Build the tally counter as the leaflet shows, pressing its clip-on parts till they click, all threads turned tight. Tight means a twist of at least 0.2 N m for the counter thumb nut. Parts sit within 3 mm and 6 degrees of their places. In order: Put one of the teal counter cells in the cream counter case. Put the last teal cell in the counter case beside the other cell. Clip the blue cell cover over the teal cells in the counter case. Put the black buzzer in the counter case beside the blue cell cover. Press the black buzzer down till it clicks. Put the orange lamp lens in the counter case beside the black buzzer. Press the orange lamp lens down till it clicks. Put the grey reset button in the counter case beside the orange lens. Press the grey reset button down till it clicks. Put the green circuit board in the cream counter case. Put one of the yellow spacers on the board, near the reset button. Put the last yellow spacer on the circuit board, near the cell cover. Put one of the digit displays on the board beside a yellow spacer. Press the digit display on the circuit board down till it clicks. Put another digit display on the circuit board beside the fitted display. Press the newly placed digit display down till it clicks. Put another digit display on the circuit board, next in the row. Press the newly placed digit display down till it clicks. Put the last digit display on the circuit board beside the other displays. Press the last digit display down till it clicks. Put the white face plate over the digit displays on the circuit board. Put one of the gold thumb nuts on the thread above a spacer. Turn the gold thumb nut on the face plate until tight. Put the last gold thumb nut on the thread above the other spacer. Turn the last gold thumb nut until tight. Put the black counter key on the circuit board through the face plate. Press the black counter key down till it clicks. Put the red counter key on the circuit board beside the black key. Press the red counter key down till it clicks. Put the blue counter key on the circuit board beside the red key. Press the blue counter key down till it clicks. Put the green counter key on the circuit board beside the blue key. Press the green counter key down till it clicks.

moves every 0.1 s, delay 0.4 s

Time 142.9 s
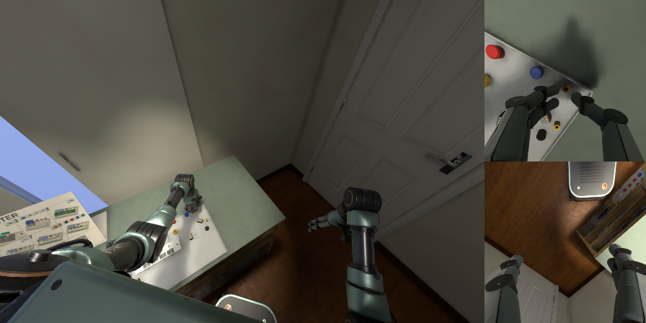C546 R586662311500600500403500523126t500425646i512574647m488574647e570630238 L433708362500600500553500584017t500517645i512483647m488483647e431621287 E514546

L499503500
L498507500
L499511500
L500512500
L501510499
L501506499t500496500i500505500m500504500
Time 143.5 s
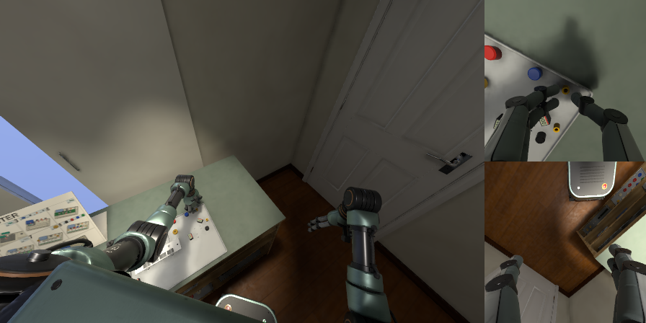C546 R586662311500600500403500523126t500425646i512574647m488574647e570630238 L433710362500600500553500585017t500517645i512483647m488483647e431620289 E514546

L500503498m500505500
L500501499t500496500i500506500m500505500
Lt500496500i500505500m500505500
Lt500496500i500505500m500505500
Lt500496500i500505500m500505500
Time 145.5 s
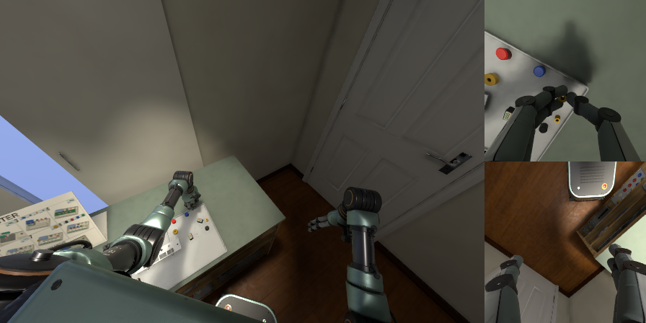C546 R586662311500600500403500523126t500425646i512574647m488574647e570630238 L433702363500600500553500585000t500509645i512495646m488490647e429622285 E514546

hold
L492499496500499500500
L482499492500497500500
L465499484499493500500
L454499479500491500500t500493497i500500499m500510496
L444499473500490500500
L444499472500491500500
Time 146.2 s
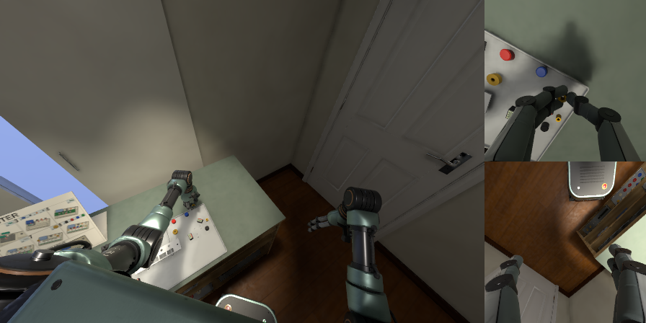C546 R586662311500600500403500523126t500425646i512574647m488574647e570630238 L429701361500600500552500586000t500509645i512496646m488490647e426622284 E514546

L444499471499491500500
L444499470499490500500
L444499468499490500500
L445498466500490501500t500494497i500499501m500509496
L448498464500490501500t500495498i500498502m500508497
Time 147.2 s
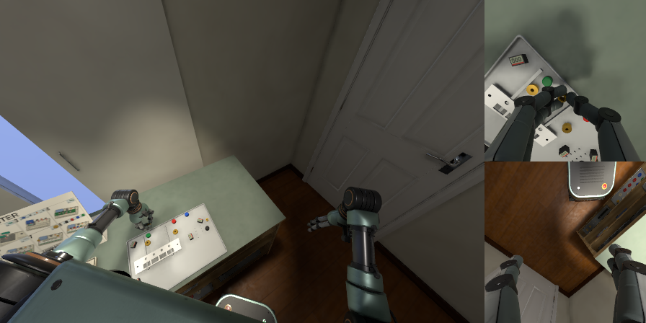C546 R586662311500600500403500523126t500425646i512574647m488574647e570630238 L375701331500600498520502598000t500509645i512494646m488490647e387608261 E514546

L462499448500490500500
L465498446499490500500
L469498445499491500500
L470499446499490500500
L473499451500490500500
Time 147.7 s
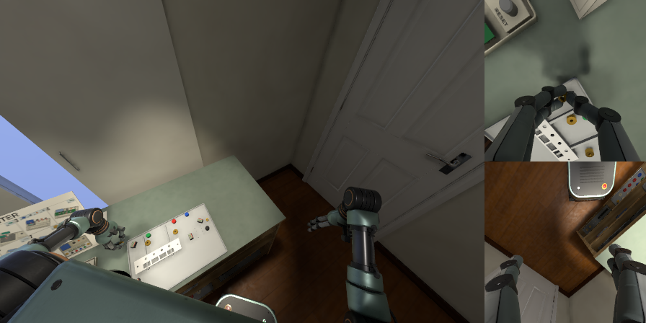C546 R586662311500600500403500523126t500425646i512574647m488574647e571630238 L352701308500600498502502600001t500509645i512494647m488490647e374592251 E514546

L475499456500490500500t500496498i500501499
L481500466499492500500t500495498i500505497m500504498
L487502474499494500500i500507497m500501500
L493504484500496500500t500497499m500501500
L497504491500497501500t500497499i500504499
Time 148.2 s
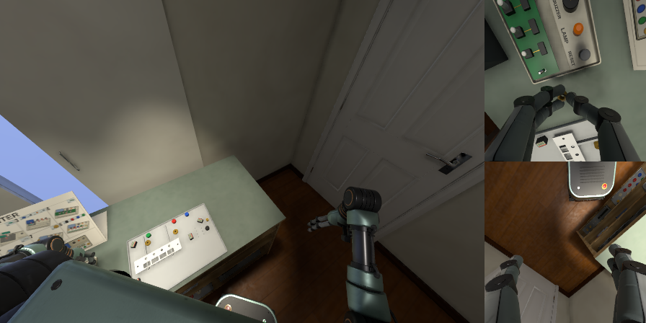C546 R586662312500600500403500523126t500425646i512574647m488574647e571630239 L337701282501600497485503599000t500508644i512491647m488495645e368581245 E514546

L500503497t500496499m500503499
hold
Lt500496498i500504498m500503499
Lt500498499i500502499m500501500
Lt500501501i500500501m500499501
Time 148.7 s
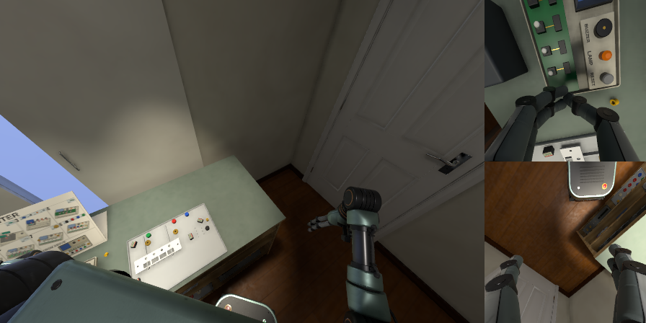C546 R586662312500600500403500523126t500425646i512574647m488574647e571630239 L333703275501600496478504597000t500505643i512496645m488496645e369583242 E514546

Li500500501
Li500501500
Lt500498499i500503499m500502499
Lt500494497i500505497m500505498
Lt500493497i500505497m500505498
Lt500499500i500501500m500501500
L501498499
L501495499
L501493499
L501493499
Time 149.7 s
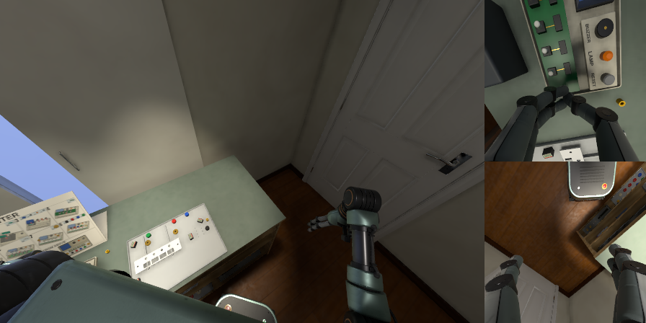C546 R586662312500600500403500523126t500425646i512574647m488574647e571630239 L333703275500600496478504597000t500505644i512497646m488496645e369583242 E514546

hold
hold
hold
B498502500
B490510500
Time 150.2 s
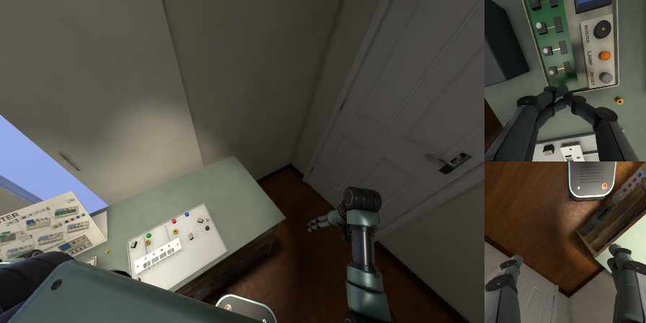C546 R586662312500600500403500523126t500425646i512574647m488574647e571630238 L333701275500600496478504597000t500505644i512496646m488496646e368580243 E514546

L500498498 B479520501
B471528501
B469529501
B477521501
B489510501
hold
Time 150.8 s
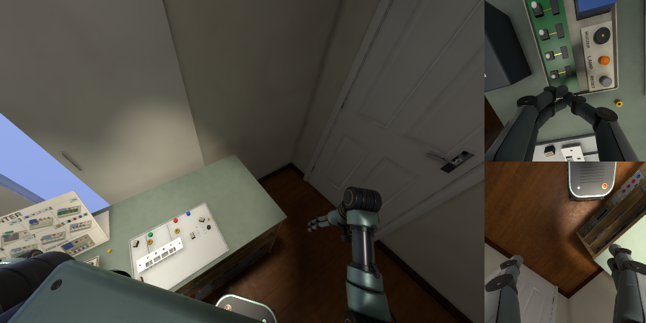C546 R585662311499600500403499523126t500425646i512574647m488574647e566630235 L332700274500600496478504597000t500505644i512496646m488496646e363579239 E514546

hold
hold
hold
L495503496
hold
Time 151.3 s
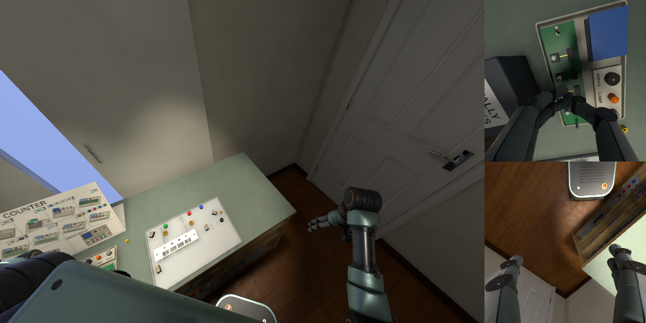C546 R588661312500600500403500523126t500425646i512574647m488574647e574630240 L335702276501600497478503597000t500505644i512496646m488496646e370579245 E514546

hold
hold
hold
L503498501
L503499506500503500500t500501500i500500499m500499500
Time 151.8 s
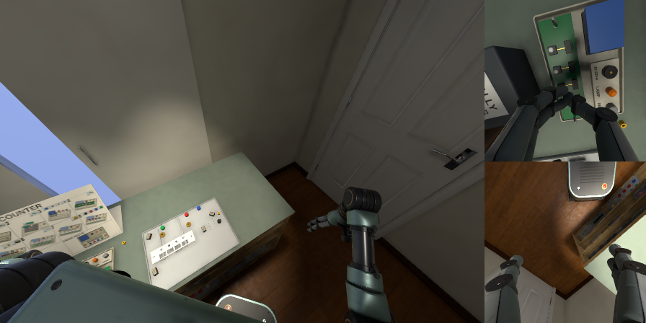C546 R587661312500600500403500523126t500425646i512574647m488574647e572630239 L334702275501600496478504597000t500505644i512496646m488496646e369580243 E514546

L505500513501506500500t500506501i500494500m500494501
L511499527501510500500t500510501i500489501m500489501
L517499539501514500500t500511501i500488501m500489501
L520498546501516500500
L521499548501516500500
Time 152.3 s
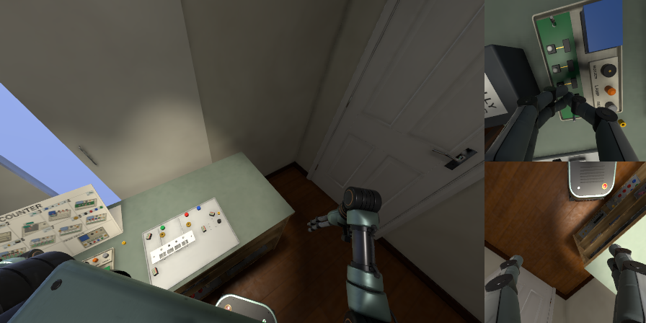C546 R586662312500600500403500523126t500425646i512574647m488574647e570630238 L334701277500600496480504598000t500506645i512496646m488495646e368581243 E514546

L521500549501516500500
L520502546501516500500
L518505542501517500500
L515509536502516500500
L511513526501514500500
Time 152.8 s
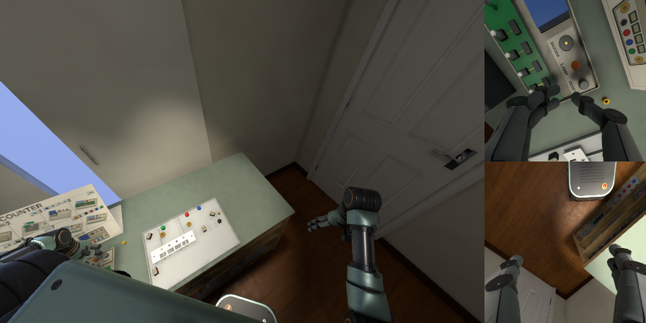C546 R586662312500600500403500523126t500425646i512574647m488574647e571630238 L343701298500600498506502600017t500518646i512484647m488484647e372590250 E514546

L508514516501511500500
L505512507501508500500
L502507501501505500500
R500499498 L501503499
L500500499
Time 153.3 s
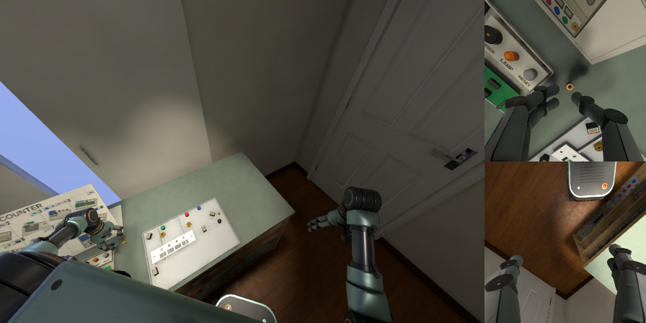C546 R586662312500600500403500523126t500425646i512574647m488574647e571630238 L350706317500600499533501595017t500518646i512483647m488483647e383603261 E514546

hold
hold
hold
hold
hold
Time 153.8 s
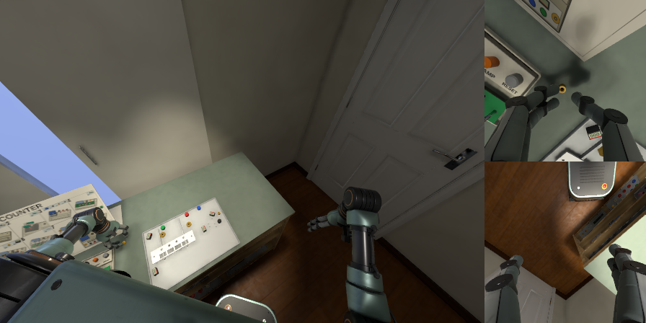C546 R586662311500600500403500523126t500425646i512574647m488574647e570630238 L351710318500600500538500592017t500518646i512483647m488483647e385605263 E514546

L500498499
hold
L500498499
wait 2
L500500498500493501500
L499501498500487501500
L499503498500487500500
L499505499500491500500
L500509499500495500500
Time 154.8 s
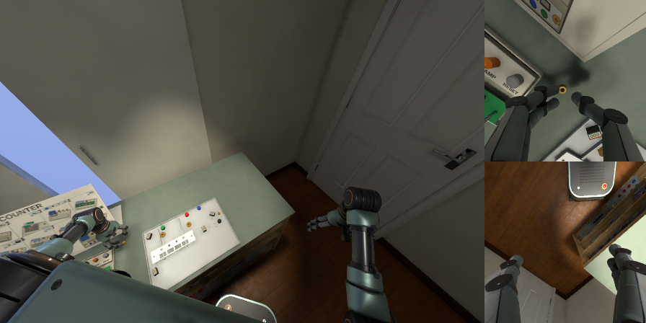C546 R586662311500600500403500523126t500425646i512574647m488574647e570630238 L350709318500600500535500594017t500518646i512483647m488483647e385605262 E514546

L501512499
L501510499
L501507499
hold
hold
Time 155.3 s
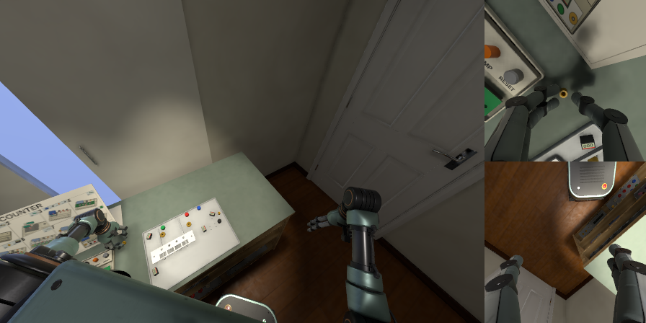C546 R586662311500600500403500523126t500425646i512574647m488574647e570630238 L350714318500600500521500598017t500518646i512483647m488483647e388608267 E514546

hold
L501499498t500494500i500506500m500506500
hold
L501500499t500494500i500506500m500506500
Lt500494500i500506500m500506500
Lt500494500i500506500m500506500
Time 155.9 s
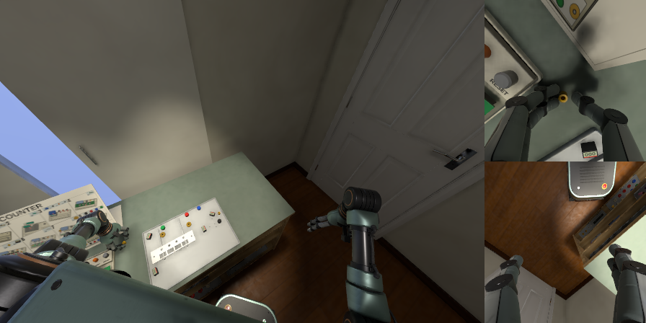C546 R586662311500600500403500523126t500425646i512574647m488574647e570630238 L350716318500600500522500598017t500518646i512483647m488484647e390609270 E514546

Lt500500499i500503499m500501499
Lt500496498i500503498m500504498
Lt500493496i500505497m500506497
Lt500490496i500506497m500508497
hold
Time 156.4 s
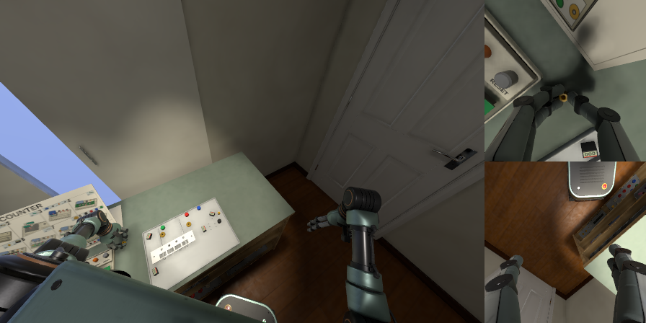C546 R586662312500600500403500523126t500425646i512574647m488574647e570630238 L349716318500600500522500598004t500511647i512491648m488490648e390608270 E514546

hold
hold
hold
hold
hold
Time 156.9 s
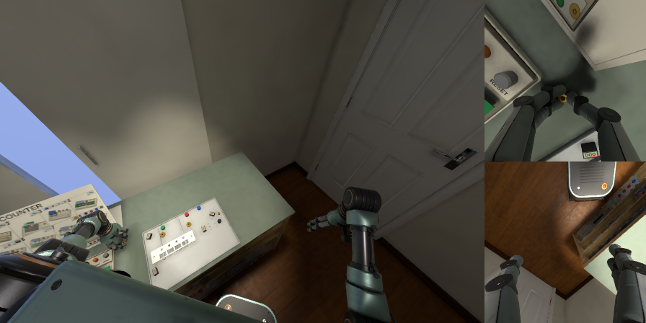C546 R586662311500600500403500523126t500425646i512574647m488574647e570630238 L349716318500600500522500598001t500510645i512493646m488491647e390609270 E514546

hold
L501498499
L501495499
L500491499
L500486499
L500481499
L501476499
L501474499
L501477499i500504499m500509496
